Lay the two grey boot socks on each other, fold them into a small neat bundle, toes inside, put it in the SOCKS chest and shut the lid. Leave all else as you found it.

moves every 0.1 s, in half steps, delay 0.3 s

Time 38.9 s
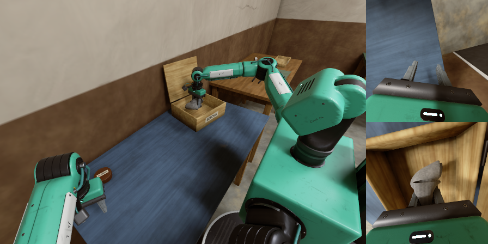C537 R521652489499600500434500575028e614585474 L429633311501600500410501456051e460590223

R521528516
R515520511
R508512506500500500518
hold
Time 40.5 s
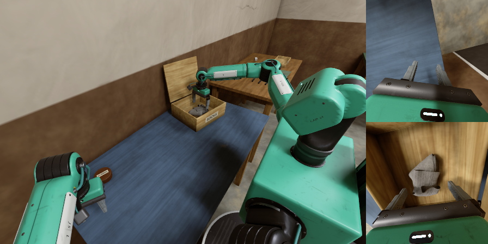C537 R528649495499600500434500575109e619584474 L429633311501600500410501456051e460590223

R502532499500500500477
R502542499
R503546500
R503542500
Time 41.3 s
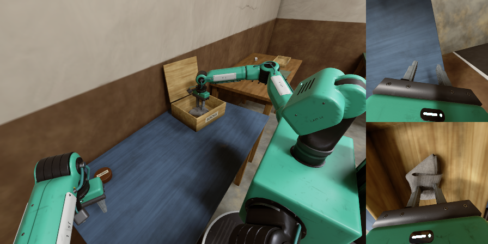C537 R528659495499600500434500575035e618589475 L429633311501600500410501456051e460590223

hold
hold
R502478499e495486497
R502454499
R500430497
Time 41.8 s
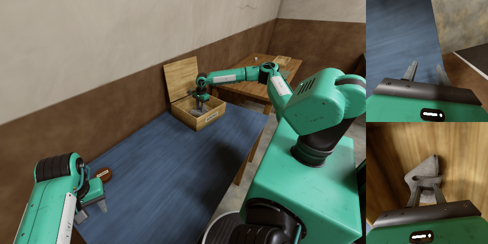C537 R528661495499600500434500575035e619589475 L429633311501600500410501456051e460590223

R500414500
R499398506504500502500
R498388510507500505500e497460487
R494382521509500508500e497456484
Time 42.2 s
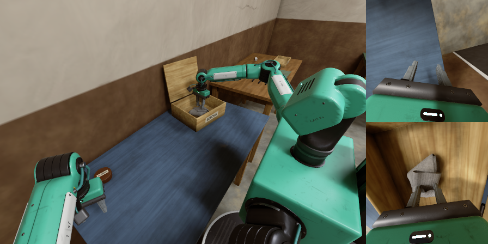C537 R528647495499600500434500576035e619584473 L429633311501600500410501456051e460590223

R493380532513500510508e493460485
R492380540515500511500e489464486
R490380545517500514509e490464485
R490384547518500516500e487466485
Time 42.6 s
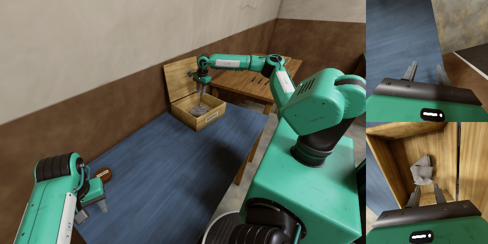C537 R526621499494600507435491575042e620575470 L429633311501600500410501456051e460590223

R491390552517500514508e480468485 L502498499
R487404563517500514500e470472486
R486418571517500514503
R485436580516500513500
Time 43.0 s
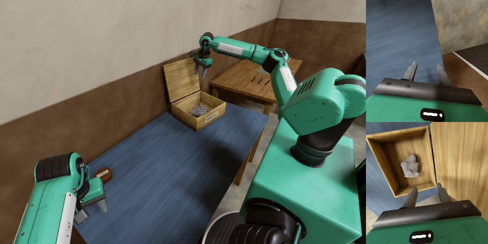C537 R524598509484597518436476573059e618568467 L429633311501600500410501456051e460590223

R485448582515500511500
R487460573513500510500
R492470556512502508500
R497484531
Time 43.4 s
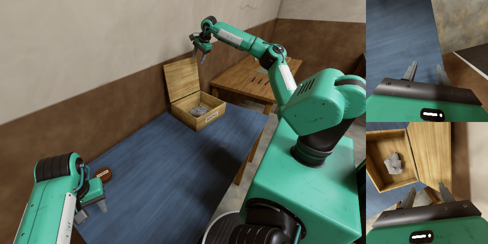C537 R521581525475592529439462570062e609564465 L429633311501600500410501456051e460590223

hold
hold
hold
hold
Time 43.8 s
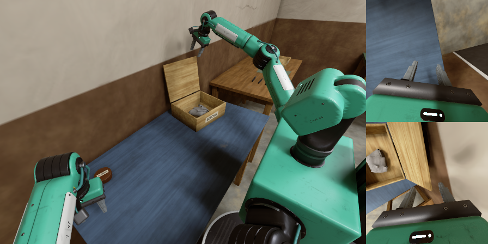C537 R519576535471589534442455568062e604564464 L429633311501600500410501456051e460590223

hold
R502500499
R500500497
hold
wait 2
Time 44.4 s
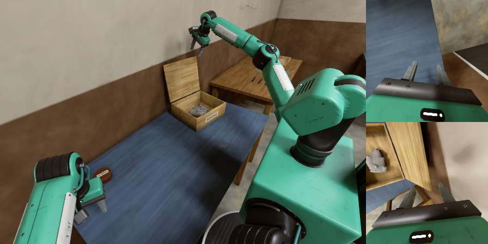C537 R519576535471589535442455567062e604564464 L429633311501600500410501456051e460590223

R498510501
R495524504
R492536506
R489540509501498502500
R491542508
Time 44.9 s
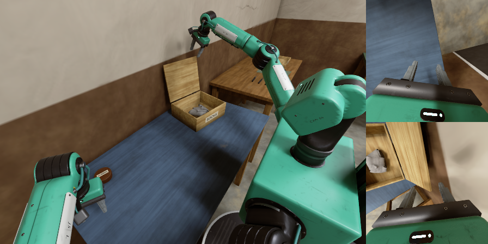C537 R518578535471589535442455567062e604565465 L429633311501600500410501456051e460590223

R494540505
R502532496
R511520485500500503493
R526508468503498503500
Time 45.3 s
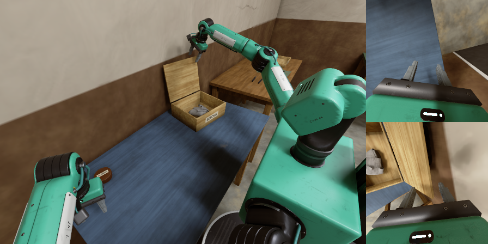C537 R516588538470589535441454567062e605569467 L429633311501600500410501456051e460590223

R541502456503500503489e569500502
R549504446504500505500e582504502
R554508440505500506491e591518503
R560516435508500506500e597528501
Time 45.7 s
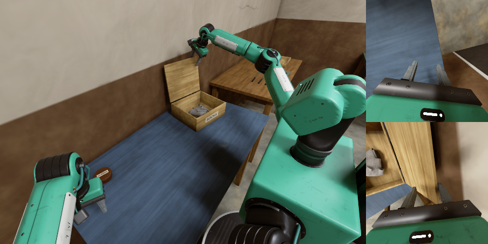C537 R519591533468588536442452566047e617570468 L429633311501600500410501456051e460590223

R562522433509500508495e597538498
R560528432512500511500e593548496
R559538433512500511497e591562494
R557548437512500511500e585570492
